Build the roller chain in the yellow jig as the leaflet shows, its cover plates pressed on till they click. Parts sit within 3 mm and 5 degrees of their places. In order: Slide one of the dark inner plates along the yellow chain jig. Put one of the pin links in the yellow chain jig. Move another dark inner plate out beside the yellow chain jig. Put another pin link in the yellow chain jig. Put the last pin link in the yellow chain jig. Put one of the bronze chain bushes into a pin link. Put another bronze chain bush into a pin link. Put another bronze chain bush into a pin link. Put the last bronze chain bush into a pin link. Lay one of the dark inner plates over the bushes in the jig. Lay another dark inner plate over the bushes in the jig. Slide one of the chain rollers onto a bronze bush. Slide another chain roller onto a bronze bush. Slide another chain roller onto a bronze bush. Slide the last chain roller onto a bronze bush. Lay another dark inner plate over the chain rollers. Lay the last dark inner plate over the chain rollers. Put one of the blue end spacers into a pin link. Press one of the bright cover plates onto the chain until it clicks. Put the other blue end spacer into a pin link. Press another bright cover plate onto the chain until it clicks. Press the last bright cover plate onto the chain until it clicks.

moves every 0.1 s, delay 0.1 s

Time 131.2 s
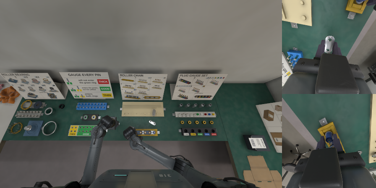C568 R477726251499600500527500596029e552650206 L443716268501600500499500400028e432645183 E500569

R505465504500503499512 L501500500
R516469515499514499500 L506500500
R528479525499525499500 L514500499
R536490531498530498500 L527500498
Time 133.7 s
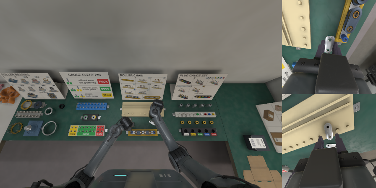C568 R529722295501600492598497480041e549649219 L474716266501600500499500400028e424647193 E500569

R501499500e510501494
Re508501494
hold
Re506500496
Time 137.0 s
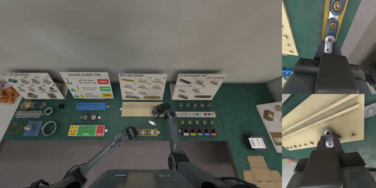C568 R530732296475597499594524476028e548649213 L482723251501600500499500400028e414646196 E500569

L500498500
hold
hold
hold
L500499500
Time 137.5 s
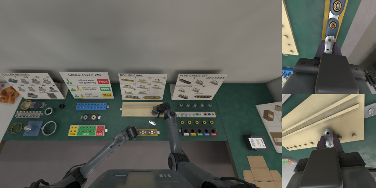C568 R530733296475597499594524476028e548649213 L482723251500600500499500400028e414646196 E500569

L500500500500500500510
L500500500500500500508
hold
hold
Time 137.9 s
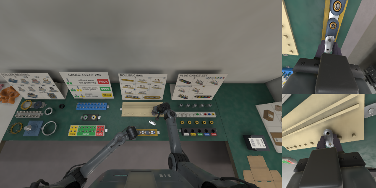C568 R530733296475597499594524476028e548649213 L482723251500600500499500400028e414646196 E500569

hold
hold
hold
hold
R499496499 L499495500
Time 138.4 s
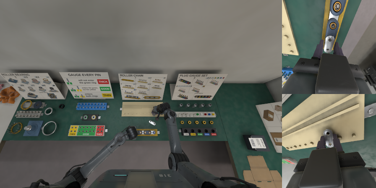C568 R530733296475597499594524476028e548649213 L482723251500600500499500400036e414646196 E500569

R499488499500499499500 L497489501500500500540
R499478497501494499500 L491482503500500500540
R499472495501489500500 L483478507500500500540
R497476491502481500500 L469482514500500500540
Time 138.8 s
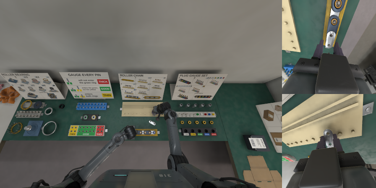C568 R530727295476597499595524480028e546649211 L480718252501600500499500400036e415646193 E500569

R496484487504473500500 L456488520500500500540
R496491484505470500500 L452491521500500501540
R496494483505470500500 L453493520500500501527
R496496482504471500500 L458494519
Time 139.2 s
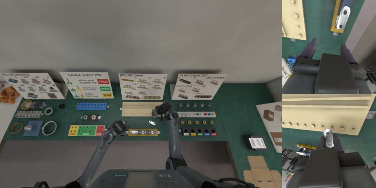C568 R528719290477597495596524517028e544649208 L463712259501600500499500400082e422644182 E500569

R495497481504470500500 L464495516
R495497481505470500500 L471495513
R496498481505470500500 L478496510
R496498482505470499500 L485498507
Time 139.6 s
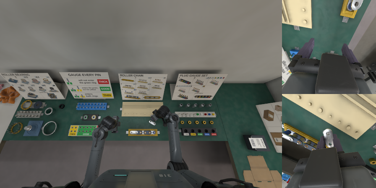C568 R526718281481598493574520564028e545649203 L446709267501600500499500400094e435644180 E500569

R496498481504470499500 L491499504
R496498481504471500500 L496499502
R496498482504472500500
R496498484504473500500 L500500500
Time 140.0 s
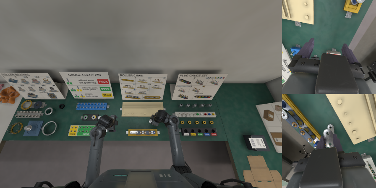C568 R524717272485599492538513591028e548649199 L443708268500600500499500400094e438645181 E500569

R496498486504476500500
R497499488503482500500e508499491
R498499491502486500500e505498490
R498499493501491500500
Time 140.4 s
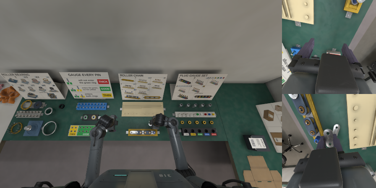C568 R523716266488599493506508599028e553649196 L443708268500600500499500400094e437645181 E500569

R498499495501496500500
R499499497
R500500499
hold
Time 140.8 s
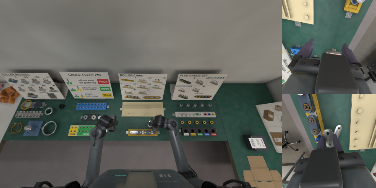C568 R522716265489599493500507600028e555648193 L443709268500600500499500400094e437645181 E500569

hold
hold
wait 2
R500501493
R500502486499500500500
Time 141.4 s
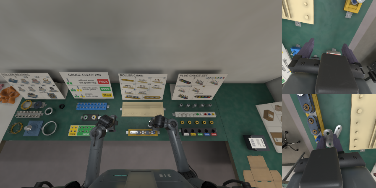C568 R522716264489599493500507600028e555648193 L443709268500600500499500400094e437645181 E500569

R500504477
R500505472499499501500
R500507475499499501500
R500510482499500501500
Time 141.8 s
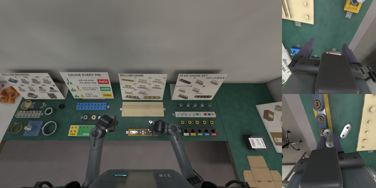C568 R522718254488599492499508600028e562647188 L443709268500600500499500400094e437645181 E500569

R499511491
R500510497
R500509500
R500509501
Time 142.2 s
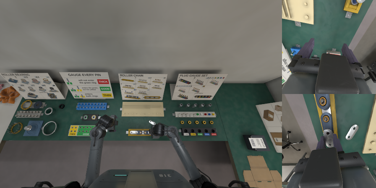C568 R522722251488599491500509600028e571646188 L443709268500600500499500400094e437645181 E500569

R500508500
R500510500
hold
hold
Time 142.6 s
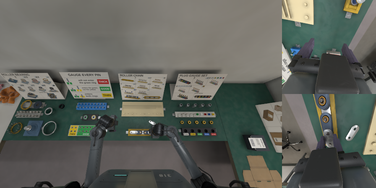C568 R522724251487599491499509600028e573646189 L443709268500600500499500400094e437645181 E500569

R501506500
R501503500
R501500500
R501497500
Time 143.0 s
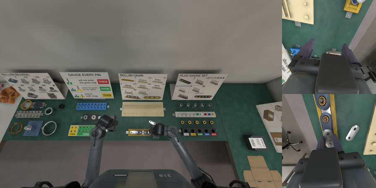C568 R522723251487599491499509600028e574646189 L443709268500600500499500400094e437645181 E500569

hold
hold
hold
hold
R500500500499500500510
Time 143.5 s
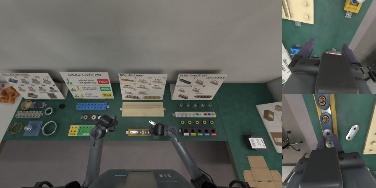C568 R522723251488599491500509600028e573646189 L443708268500600500499500400094e438645181 E500569

R500500500499500500508
R500499500500500500500
hold
hold
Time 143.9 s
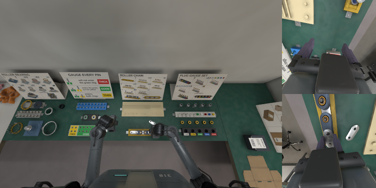C568 R522723251488599491500509600030e572646189 L443708268500600500499500400094e437645181 E500569

hold
hold
hold
R500496500
R500490502500501500500
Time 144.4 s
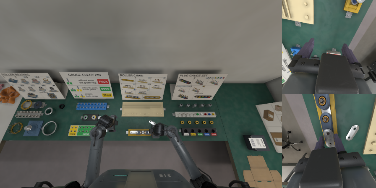C568 R522723251488599491500509600036e572646188 L443709268500600500499500400094e437645181 E500569

R501483509501506498500
R502481517502513496505
R504490528502518495500
R506502535502520494500
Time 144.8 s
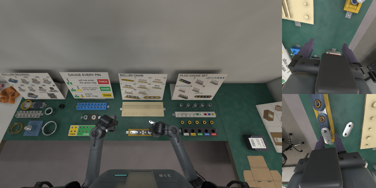C568 R522716255489599493510508599036e564646186 L443709268500600500499500400094e437645181 E500569

R506512534502519494500
R504518526502517495500
R503518517502513496500
R503515512502510497500
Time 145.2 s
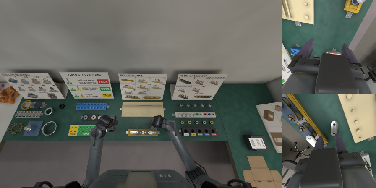C568 R524720267496600498535504594041e570649198 L443709268500600500499500400094e437645181 E500569

R502511508501506498500
R501506505501503499500
R500503503
hold
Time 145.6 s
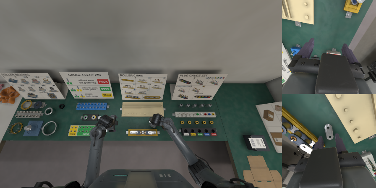C568 R525726272500600500547500588041e574649204 L443709268500600500499500400094e437645181 E500569

hold
hold
hold
R500506500
R499513500
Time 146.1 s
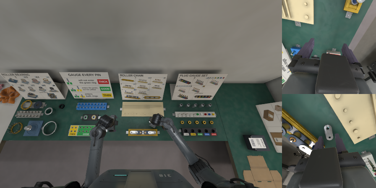C568 R525726272500600500548500588041e575648204 L443709268500600500499500400094e437645181 E500569

R499519500
R499521500
R500516500
R501509500
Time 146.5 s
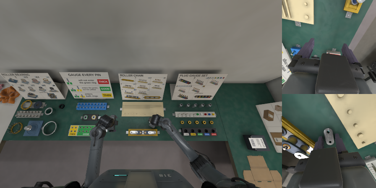C568 R525734272500600500548500588041e577648209 L443709268500600500499500400094e437645181 E500569

R500504500
hold
R500500500
R500500500500500500460
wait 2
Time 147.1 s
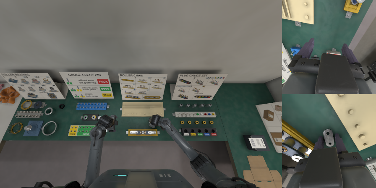C568 R525736272500600500548500588041e578648210 L443709268500600500499500400094e437645181 E500569

hold
hold
hold
hold
hold
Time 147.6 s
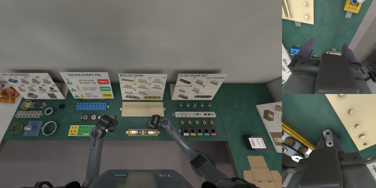C568 R525736272500600500547500588028e578648210 L443709268500600500499500400094e437645181 E500569

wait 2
R499494500500498500500
R498486499500495500500
R492478496500488500500
R485472492500481500500
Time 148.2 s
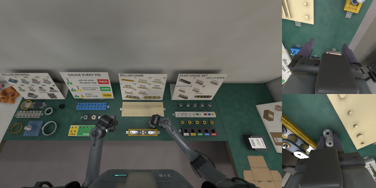C568 R524732272500600500542500591028e578648209 L443709268500600500499500400094e437645181 E500569

R480471491500478500500
R478475490499478500500
R479480491499482500500
R484485492500487500500
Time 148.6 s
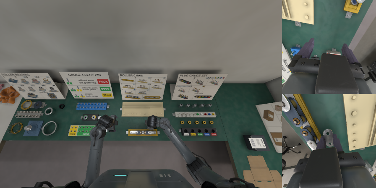C568 R516720268499600500511500599028e573649206 L443709268500600500499500400094e437645181 E500569

R490489495500492500500
R494493497500496500500
R496497499500498500500
hold
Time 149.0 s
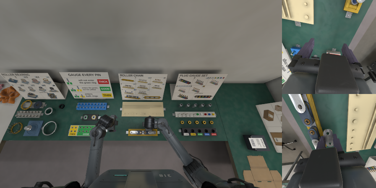C568 R511716266499600500500500600028e568649204 L443709268500600500499500400094e437645181 E500569

hold
hold
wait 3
R497500495
R494501489
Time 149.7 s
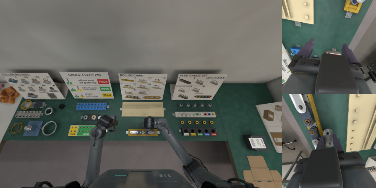C568 R511716266500600500500500600028e567650204 L443709268500600500499500400094e437645181 E500569

R490503481
R486503477499501501500
R485503476
R486504477
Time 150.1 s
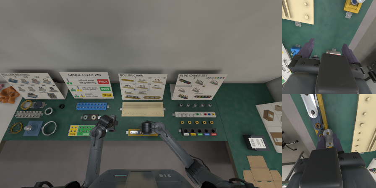C568 R507717259499600500501500600028e570649203 L443709268500600500499500400094e437645181 E500569

R491507483
R494509490
R497510496
R499509498
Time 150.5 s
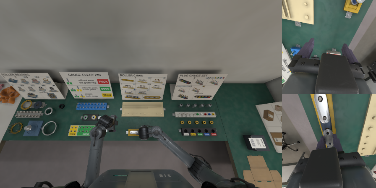C568 R502720251499600500501500600028e574649206 L443709268500600500499500400094e437645181 E500569

R500508500500500501500
R500509500
R500508500
R501510500
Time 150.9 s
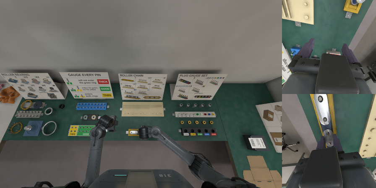C568 R502723251498600500501500600028e576648209 L443709268500600500499500400094e437645181 E500569

hold
hold
R501506500
R501503500
R501500500
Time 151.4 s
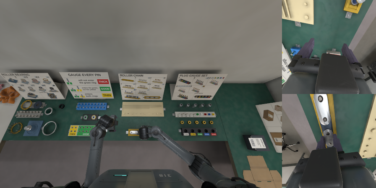C568 R502723251498600499501501600028e576649209 L443709268500600500499500400094e437645181 E500569

R501497500
hold
R500497500
hold
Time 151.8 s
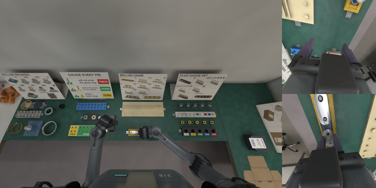C568 R502723251498600500501500600028e576648208 L443708268500600500499500400094e438645181 E500569

hold
hold
R500498500
R500499500500500499510
R500499500500500499508
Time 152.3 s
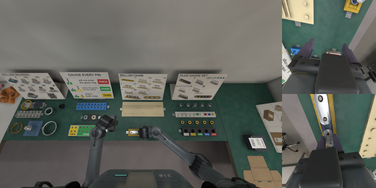C568 R502723251498600500501500600028e576648208 L443708268500600500499500400094e437645181 E500569

hold
hold
hold
hold
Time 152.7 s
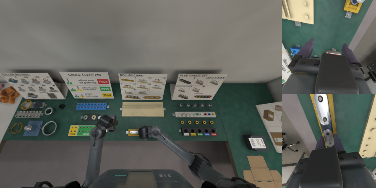C568 R502723251499600500501500600036e576648209 L443708268500600500499500400094e437645181 E500569

hold
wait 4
R501500499
hold
hold
